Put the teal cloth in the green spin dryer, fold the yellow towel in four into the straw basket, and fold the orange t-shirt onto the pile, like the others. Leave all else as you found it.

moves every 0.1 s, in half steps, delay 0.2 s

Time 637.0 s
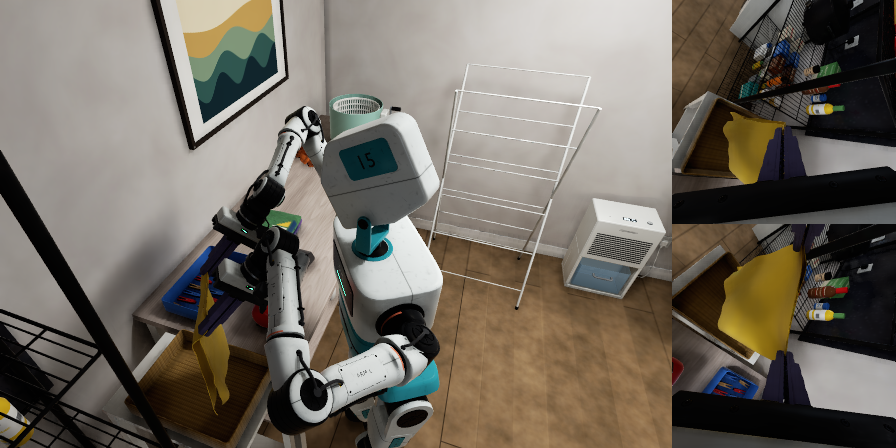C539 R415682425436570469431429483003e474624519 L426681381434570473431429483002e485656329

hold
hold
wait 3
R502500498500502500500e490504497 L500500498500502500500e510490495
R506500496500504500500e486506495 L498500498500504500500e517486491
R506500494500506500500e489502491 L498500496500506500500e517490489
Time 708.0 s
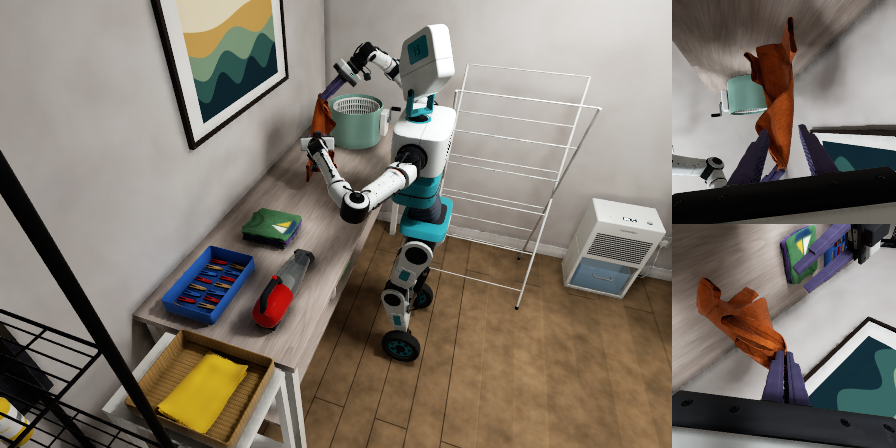C539 R481665673428568491444434450003e566653735 L477691636493528596400500493050e513688504

R488502521502524500500 L503504518500496500500
R487502521500524500500 L503504520500494500500
R487502521500526500500e493480481 L502502522
R488500523500526500500 L502502526502496500500
R488500521500526500500 L502504528502494500500
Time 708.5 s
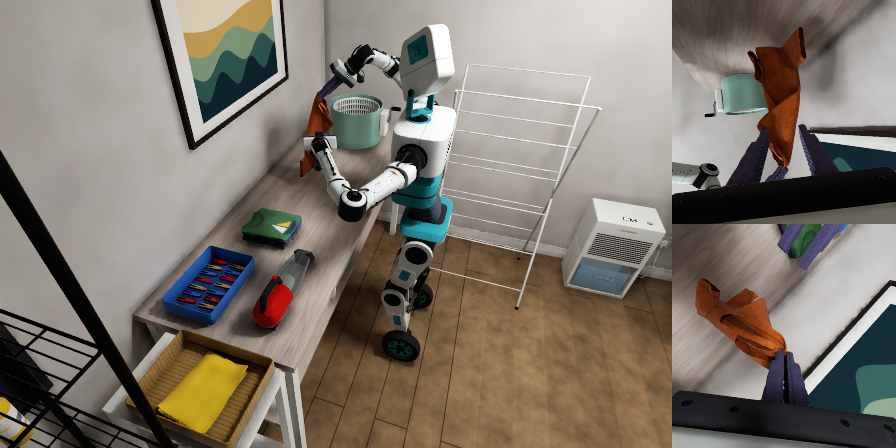C539 R477665679427568508434434465003e564649731 L477692640490527596401500489050e510687506

R488502521500526500500 L504504528
R490500521502526500500 L502502528500496500500
R490500521502526500500 L502504528502494500500
R488502521500526500500 L504502526502494500500
R488502521500526500500 L504504526
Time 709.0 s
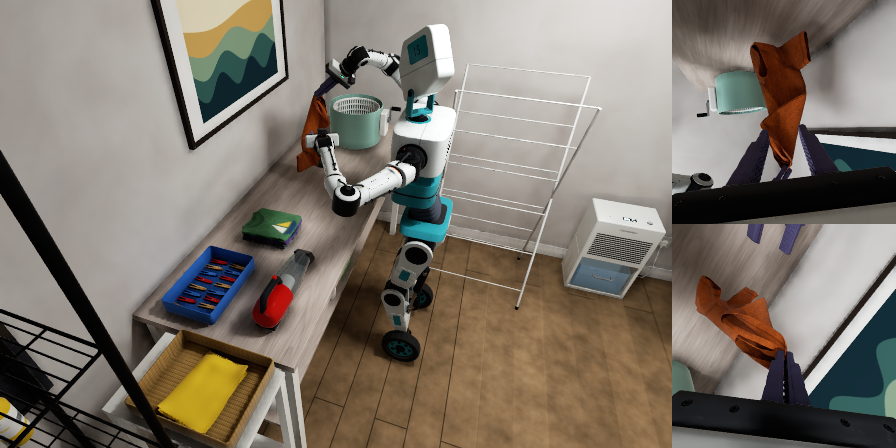C539 R474665685431568526427434481003e560645726 L478693648485526595401500485050e505685511

R490502521500526500500 L502502528500496500500
R490500521500524500500 L502504528502494500500e483494521
R490500521500524500500 L504504528502494500500e482496523
R491500519500526502500e488488475 L502502528e480508527
R491502519502526502500 L500502528500496500500e478516529
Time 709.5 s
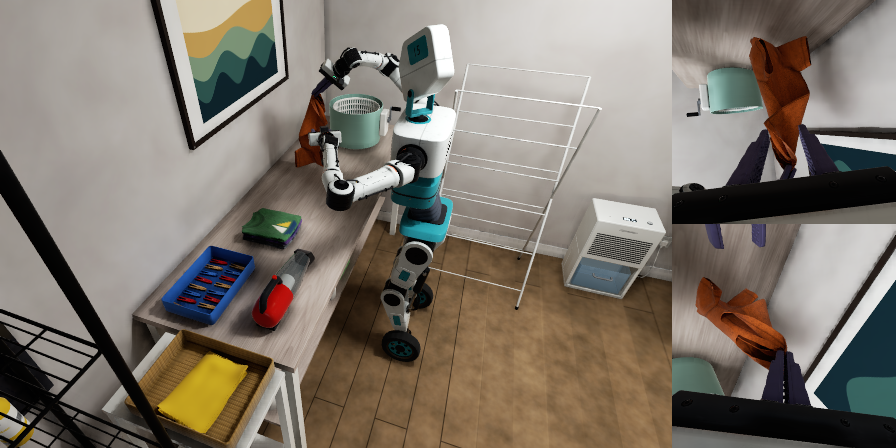C539 R471666691441569542425434501003e556644719 L479694657481525595402500480050e500684517

R491502519502526500500 L502504526500494500500e480514529
R493504520500526500500e488490469 L504506526502494500500
R493502518500524500500e496482470 L502502526502496500500
R493498518500522500500e494484472 L502504524500496500500
R495500516500518500500e494490476 L503502520500496500500
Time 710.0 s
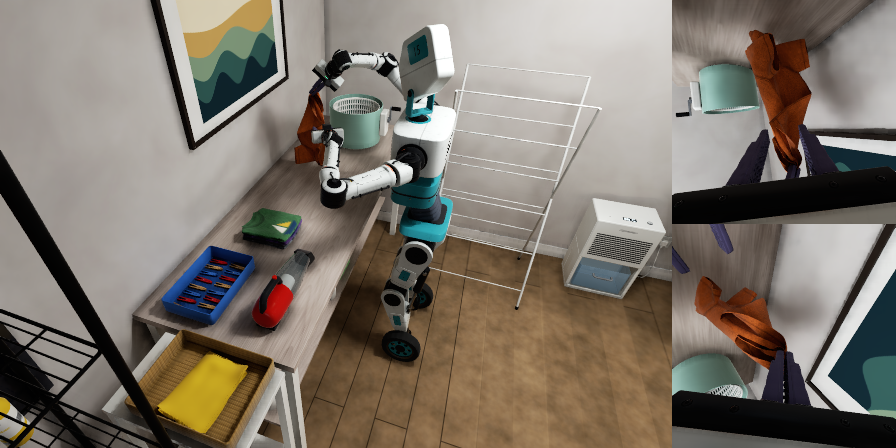C539 R469666696451568555427434517003e553640711 L480695664477524594403500476050e495688525

R495502512500514500500e495492480 L501502516
R496500506500510500500e499492484 L499500512502498500500
R498498504500506500500e501492488 L501500508
Re502496494
hold
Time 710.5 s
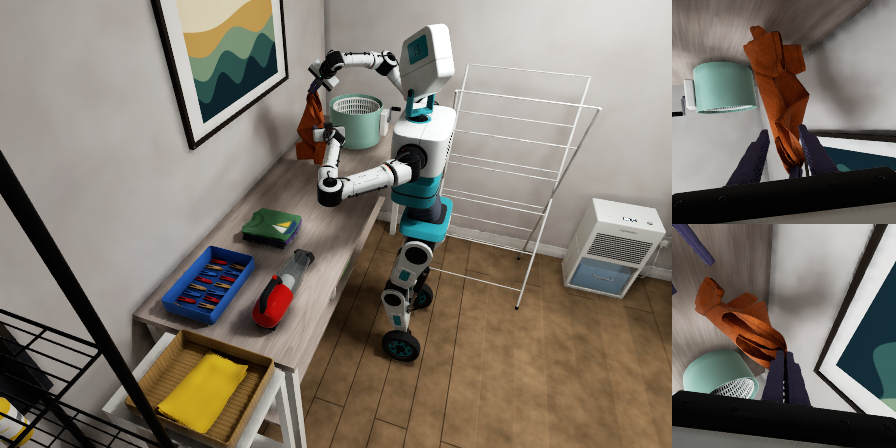C539 R468667699458568560430434526003e552637706 L480695668475523594403500474050e493691530

hold
hold
hold
hold
hold
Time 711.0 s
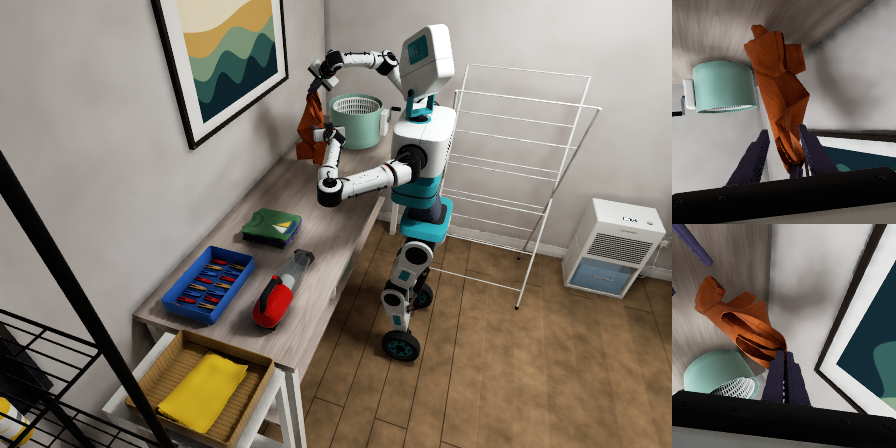C539 R468666699458568560430434526003e552637706 L480695668475523594403500474050e492691530

hold
R500500500500502500500
hold
hold
hold
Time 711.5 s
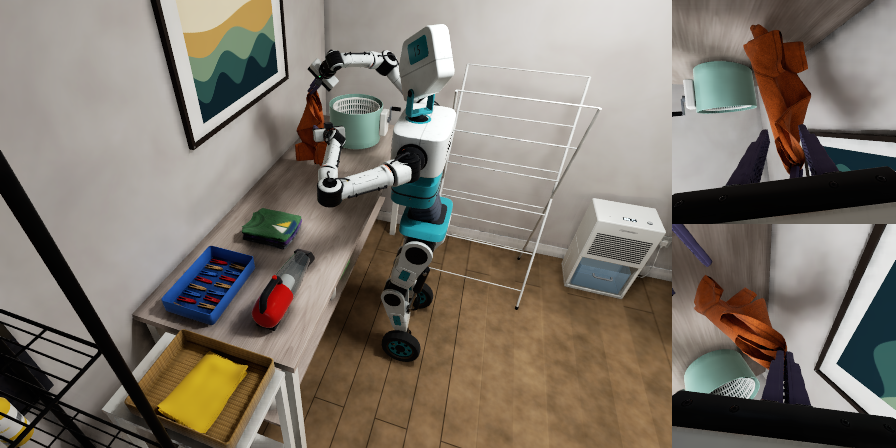C539 R468666699459568560430434527003e552637706 L480695668475523594403500474050e492691530

hold
hold
hold
hold
hold
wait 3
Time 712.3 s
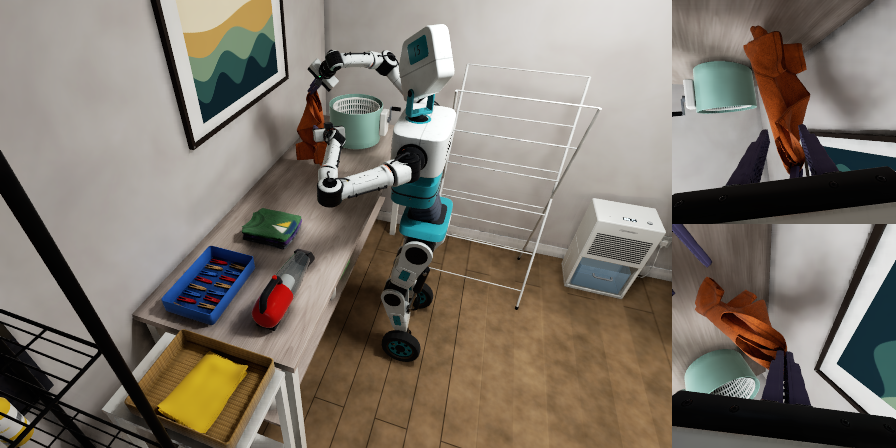C539 R468666699459568560430434527003e552637706 L480695668475523594403500474050e492691530

hold
hold
hold
hold
L502500506496496500500
L501500512494492498505
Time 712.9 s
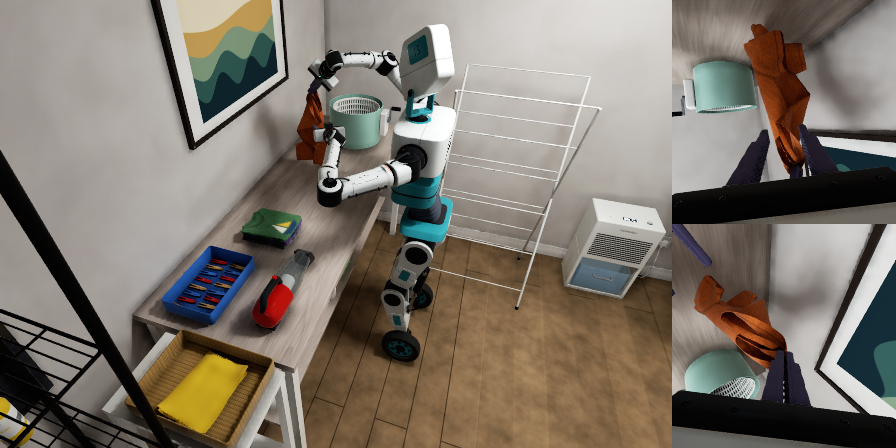C539 R468666699459568560430434527003e552637706 L480695668475523594403500474050e492691530

L503500518494488498500
L500500522494484498503
L502498522492484497500
L500498522492484497504
L500498522492484495500
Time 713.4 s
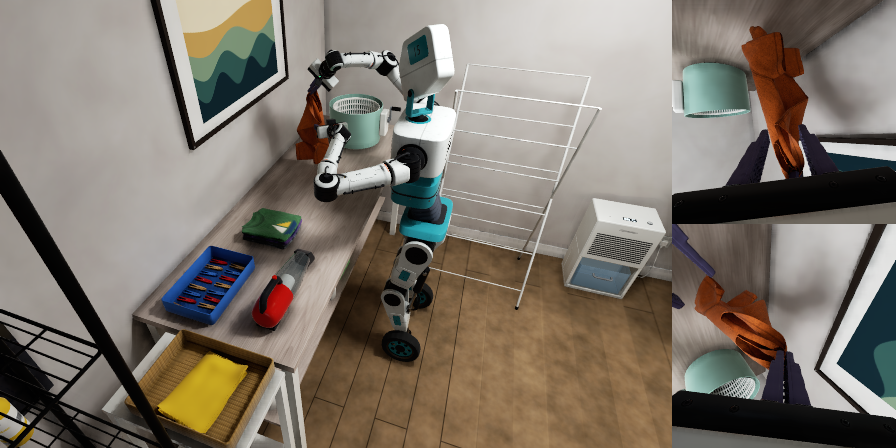C539 R468666699459568560430434527003e552637706 L481695673465530589407501463050e488690541

L502498522492484495505
L502500522492484497500
L503500520492484497500
L503500520492484497500
L503500520492484497500
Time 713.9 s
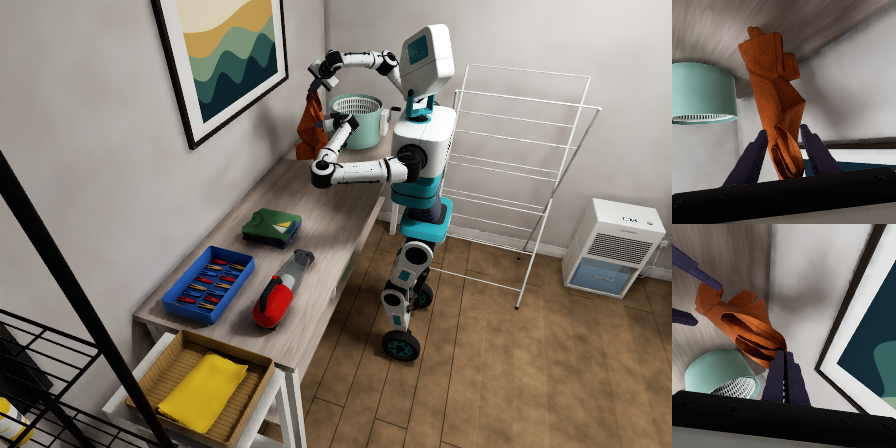C539 R468666699459568560430434527003e552637705 L481695679454537580414500450055e485686556

L499502520494484496500
L495504520494484496500
L491508519494484496500
L489510519494484496503
L489510519496484496500
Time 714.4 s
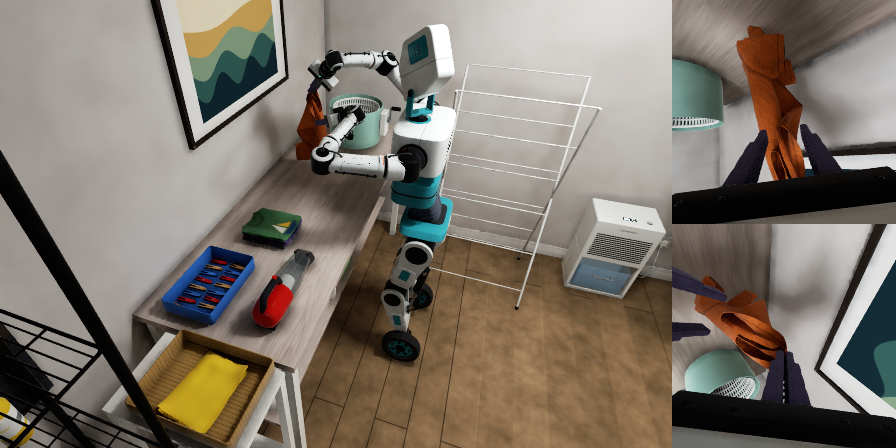C539 R468666699459568560430434527003e552637705 L480696684444544570422500437055e485682571

L487510519496486498497
L480516525496490500500
L474520528498496500492
L474520526
L479516521
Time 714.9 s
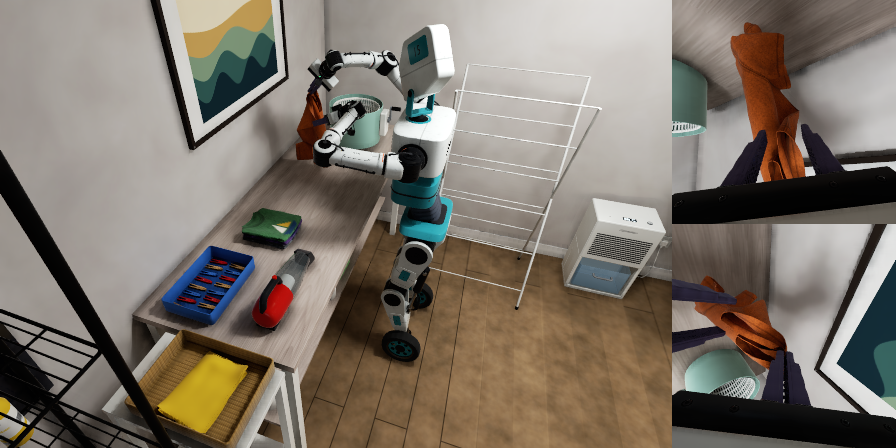C539 R468666699459568560430434527003e552637706 L475700691437547562429499429057e487681581

L489508511502500500500
hold
L500500500
hold
hold
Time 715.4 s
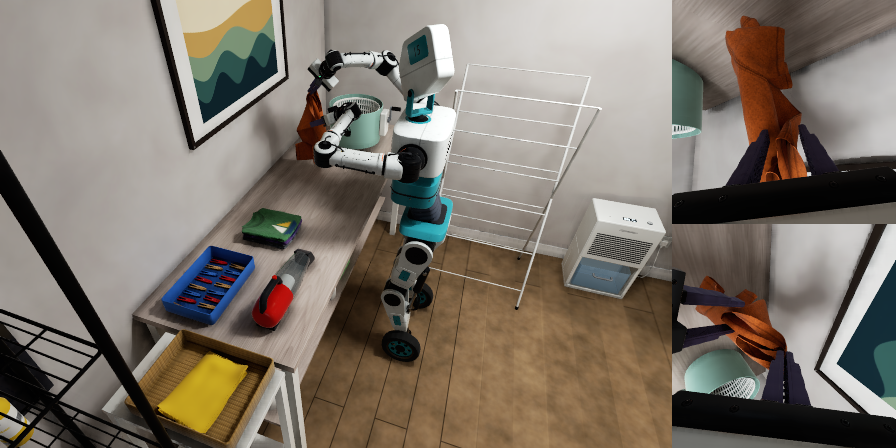C539 R468666699459568560430434527003e552637706 L472702693438547562429500429050e487683583

hold
hold
L500500500500500500460
L500500500500500500460
L500500500500500500460
hold
hold
L500500500500500500469
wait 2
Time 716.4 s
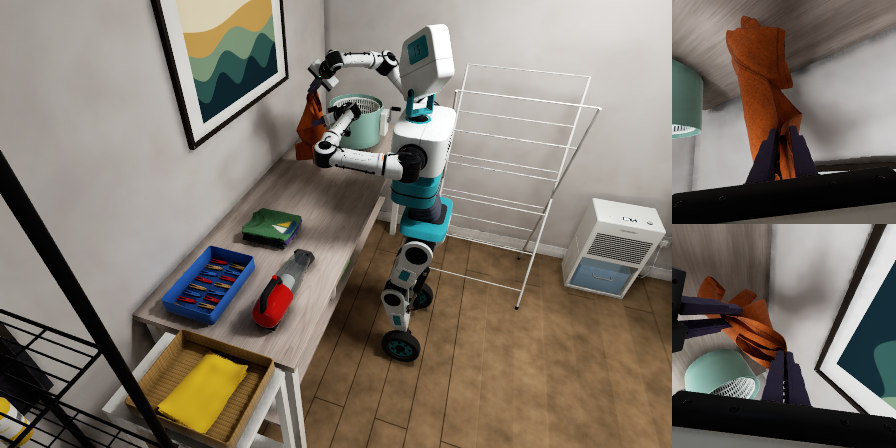C539 R468666699459568560430434527003e552637706 L472702693438547562429500429003e487683582

hold
hold
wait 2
R510496505500500500536 L497494484498504500500e496490478
R521490510500500500540 L494488466498508500500
R529484512498498502540e529482520 L491480451496516498500
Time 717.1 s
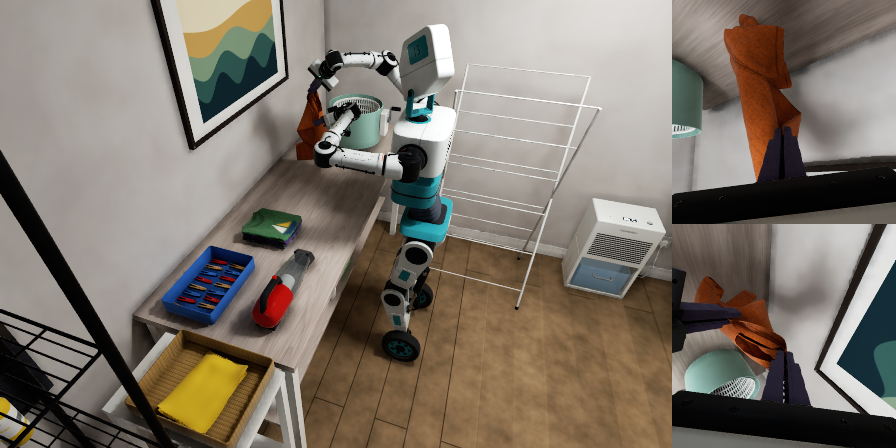C539 R468666699459568560430434526003e552637706 L472702693438547563429500430003e487682581

R531486512494498502535e539476523 L492476443496520498500
R529500514486496501500e536488535 L496472442496522498500
R525514514480494501500 L500474442494520500500
R523522514476494500500 L504472444494520500500
R521524513474494500500 L506472444494520498500
